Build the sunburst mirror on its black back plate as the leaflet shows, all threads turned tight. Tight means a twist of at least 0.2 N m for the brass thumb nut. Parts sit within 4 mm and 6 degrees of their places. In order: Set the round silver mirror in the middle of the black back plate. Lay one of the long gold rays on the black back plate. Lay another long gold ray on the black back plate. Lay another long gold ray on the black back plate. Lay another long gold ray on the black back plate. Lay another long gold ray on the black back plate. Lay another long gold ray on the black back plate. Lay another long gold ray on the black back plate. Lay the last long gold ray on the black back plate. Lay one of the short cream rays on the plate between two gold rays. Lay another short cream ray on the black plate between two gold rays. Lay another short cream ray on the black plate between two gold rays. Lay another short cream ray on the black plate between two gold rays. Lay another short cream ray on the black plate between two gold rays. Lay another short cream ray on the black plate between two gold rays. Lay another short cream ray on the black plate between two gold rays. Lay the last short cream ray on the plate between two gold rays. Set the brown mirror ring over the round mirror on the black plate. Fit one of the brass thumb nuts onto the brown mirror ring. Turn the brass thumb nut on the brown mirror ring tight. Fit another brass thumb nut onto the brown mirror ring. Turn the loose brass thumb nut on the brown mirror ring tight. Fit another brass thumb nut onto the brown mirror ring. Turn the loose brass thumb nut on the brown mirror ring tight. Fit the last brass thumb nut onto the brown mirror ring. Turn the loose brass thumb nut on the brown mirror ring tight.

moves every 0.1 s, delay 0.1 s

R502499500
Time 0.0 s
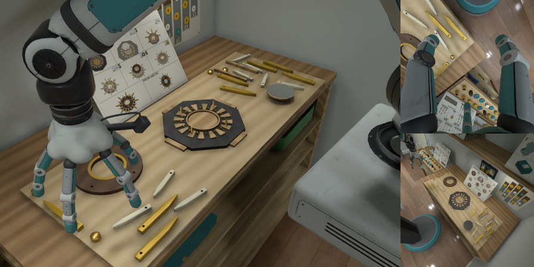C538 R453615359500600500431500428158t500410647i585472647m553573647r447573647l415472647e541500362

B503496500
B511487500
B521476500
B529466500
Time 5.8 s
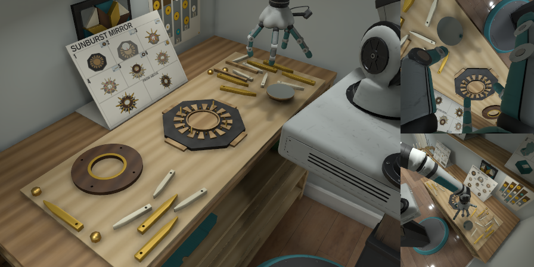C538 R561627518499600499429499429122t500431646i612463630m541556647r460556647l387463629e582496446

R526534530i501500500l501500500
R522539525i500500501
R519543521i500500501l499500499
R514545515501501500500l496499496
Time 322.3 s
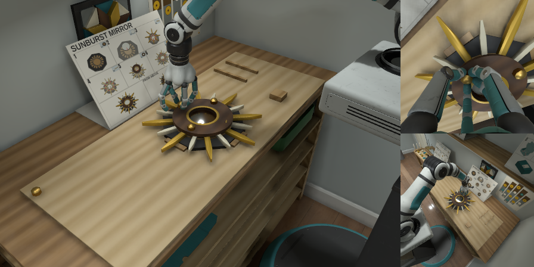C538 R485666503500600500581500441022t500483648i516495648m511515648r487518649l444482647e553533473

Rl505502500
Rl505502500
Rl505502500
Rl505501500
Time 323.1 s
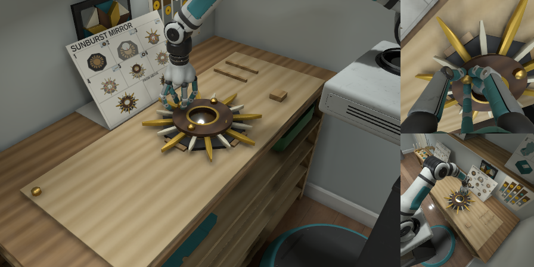C538 R485666503500600500580500441022t500483648i516495648m511515648r487518649l456485647e553533473

R501501501l505502500
R501502501l505502500
R502502500l505502500
R502502500l505502500
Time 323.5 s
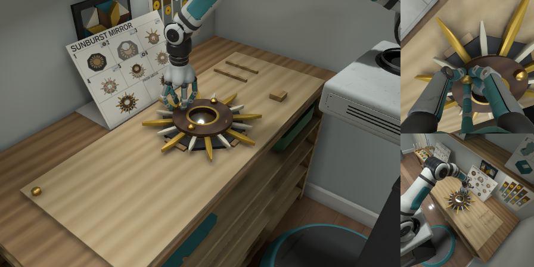C538 R485667503500600500580500441022t500483648i516495648m511515648r487518649l462488647e553533473

R502502500l505502500
R501502500l505501500
R501502499l505501500
R501501499l505501500
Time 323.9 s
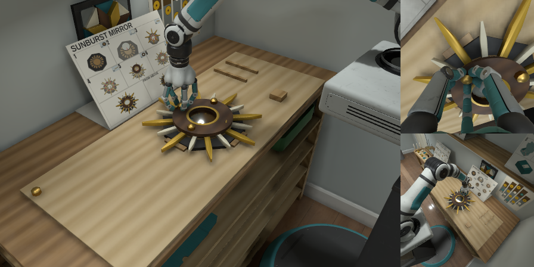C538 R485668504500600500580500441022t500483648i516495648m511514648r488517649l468490647e553534474

Rl505502500
R502501499500499500500l505502500
Rt500503499l505502500
Rl505502500
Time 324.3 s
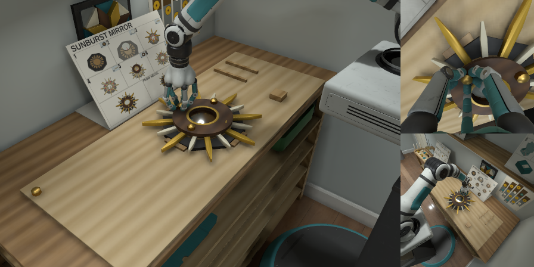C538 R485668504500600500581500441022t500483648i516495648m511514648r488517648l473491647e552534474

R502500499500504500500l505502500
R501500499500512500500l506502500
R501500499500522500500l506502500
R501500499500533500500l506502499
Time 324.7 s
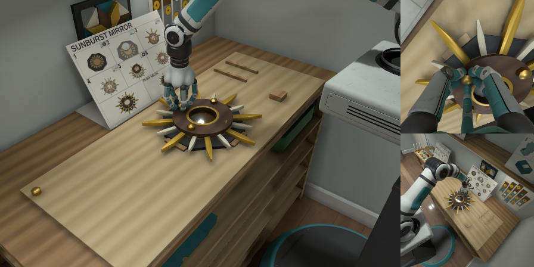C538 R485669503500600500573500432022t500483648i516495648m512514648r488517648l479494647e552534474

R501500499500541501500t500505497i495502497m495497497r503494497l503501498
R501500499500547501500t500509495i488504494m491492494r506489494l508502495
R501500499500551500500t500513493i483506490m488487490r509485490l513504492
R501500499500551500500t500514493i482506490m487486490r511483490l515504492
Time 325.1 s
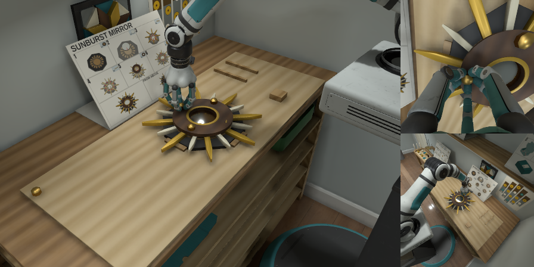C538 R485669503500600501517501402020t500484647i516495647m512513647r489517648l482494646e552534473

R500499499500551501500r510484490
R500499499500551501500l513505493
R500499500500551501500
R499499500499551501500
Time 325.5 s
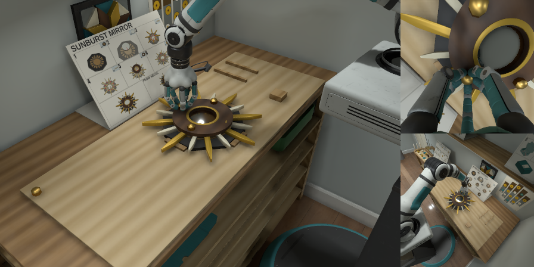C538 R486669503500600501444501417019t500484647i515495647m512512647r490516647l482494646e552534473

R499499500499551501500
R499499501500552501500
R499499501500552501500
R500499501500551501500
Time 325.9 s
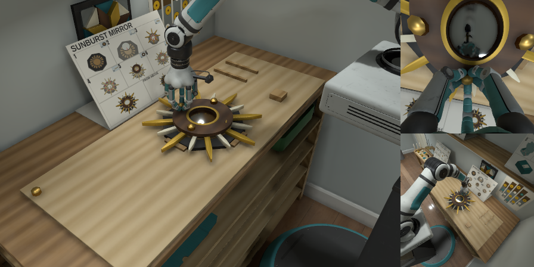C538 R486669503500600501402500481019t500484648i515495647m512512647r490516647l482494646e552535473

R500499502500551501500
R500499502500551501500
R500499502500551500500
R500499502500551500500
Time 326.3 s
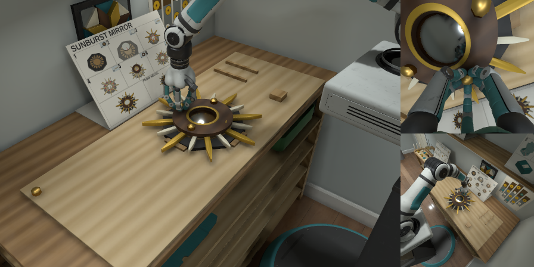C538 R485669502500600500411500546019t500484648i515495647m512512647r490516647l482494646e552535473

R501499502500551501500
R501499502501552501500
R502499502501552501500
R502499502500551501500m486488490
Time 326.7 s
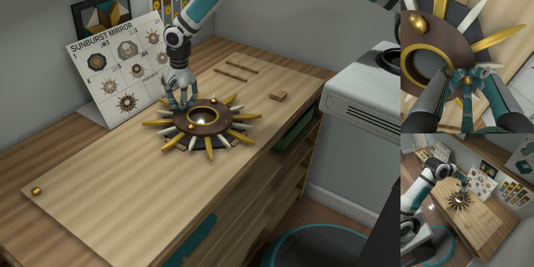C538 R485669502500600500478500598019t500484648i515495647m512512647r489516647l482494646e552535473

R502499502500551500500
R503499502500551500500
R503499502500551500500
R503499501500552500500
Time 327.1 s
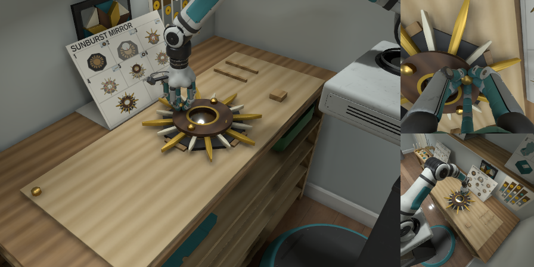C538 R485669503499600500552500585019t500484648i515495647m512513647r489516647l482494646e552535473

R503499501500552500500i482506489r511485490
R503499500500551500500
R503499500500551500500
R503499500500551500500
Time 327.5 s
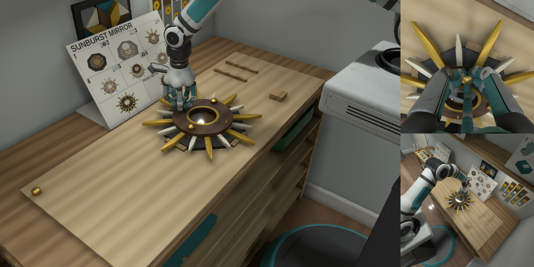C538 R485669503499600500594501534019t500484648i515495647m512513647r489516647l482494646e552535474

R503499500500540500500
R503499499500519499500
R503499499500505499500
hold
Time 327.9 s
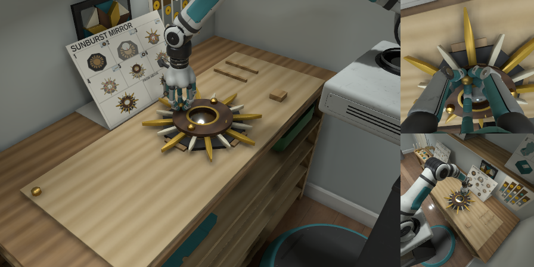C538 R485669503500600501598500479019t500484648i515495647m512513647r489516647l482494646e552535474

Rt501514492l512506493
Rt500507497i491503496m493494496r506492496l506503497
R502499499500499500500t500500501i499500500m500499500r500499500l501500500
R503499499499498500500t500499500i501500500m500501500r499500500l499500500
R503500499499497500500r500500499
R502500500500492500500t500500499i500500499m500501499r500501499l499500499
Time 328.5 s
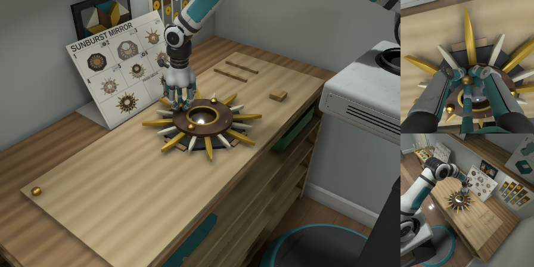C538 R485669503499600500598501480023t500482649i517494648m513514648r489517648l481493647e552534473

R502500499500484500500t500499499i500500499r499501499
R502499499500473500500t500495499i504498499m502504499r497504500l495499500
R502499500500462500500t500491499i508497499m503506500r496506500l492498501
R501499500500455500500t500490499i510496499m503507500r495506500l491497501
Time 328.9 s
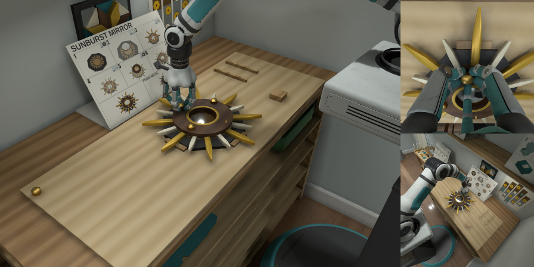C538 R485669503499600500600501505026t500480648i519494647m514515647r487519647l479493646e552535473

R501499500500452500500t500495499i506498499r497503499l494498500
R501498500500450500500t500499500i502499500r499500500l498500500
R501498501500449500500r500499500l501501500
R501499501500449500500l502501500
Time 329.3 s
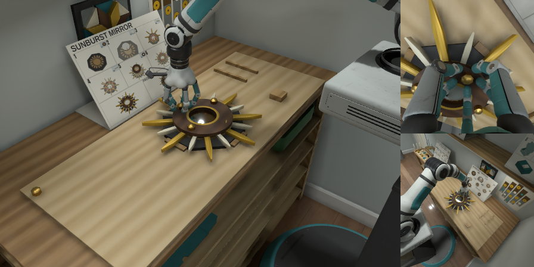C538 R485669503500600500572500570040t500472646i527491646m516522647r483523647l471490647e552535473

R502499500500450500500l502501500
R501499500500450500500
R501498500500449500500l501500500
R501499500500449500500
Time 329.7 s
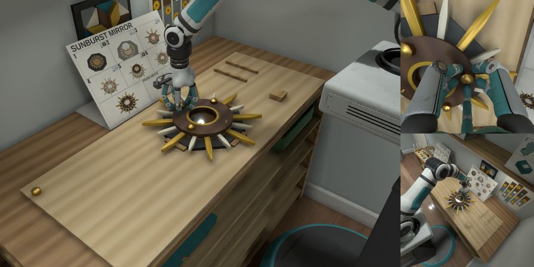C538 R485669503500600500502500600040t500472647i527491647m517522647r483523647l473492647e552535474

R501499500500449501500
R501499500500449501500
R502498500500449500500
R502499500501449500500
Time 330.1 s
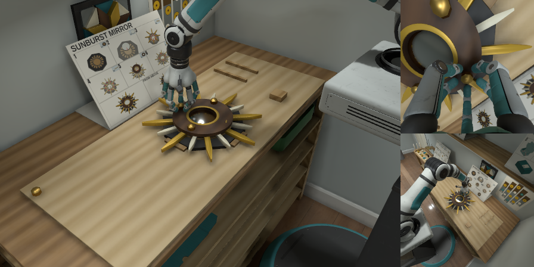C538 R485669503499600500431499573040t500472647i527491647m517522647r483523647l474491647e552535474

R501499500501450500500
R501499500500450500500
R501498500500449500500
R502499500500449500500
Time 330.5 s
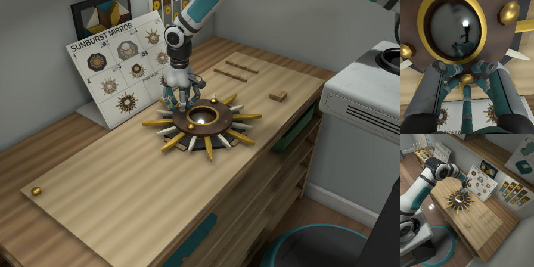C538 R485669503499600500400499504040t500472647i527491647m517522647r483523647l474491647e552535474

R502499500500449500500
R501499500501449500500
R501498500501450500500
R501498499500450500500
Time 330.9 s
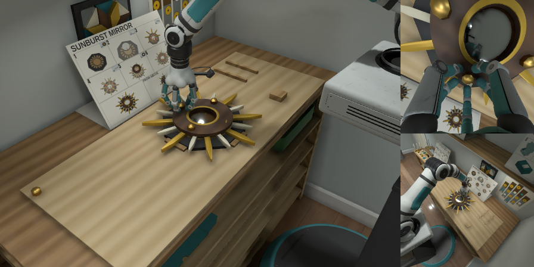C538 R485669503499600500426500433040t500472647i527491647m517522647r483523647l474491647e552535474

R502499500500449500500
R502499500500449500500
R501499500500449500500
R501499500501449500500
